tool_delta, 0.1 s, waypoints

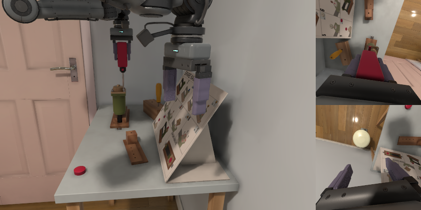R 57 127 422, 0 100 0, -51 0 86, 94. L -158 79 928, 0 100 -1, -99 0 -14, 46. Base. Camera 414, 1 31 95, 100 -2 0

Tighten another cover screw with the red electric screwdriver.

R500500500 L499502487500500501491 B500500500
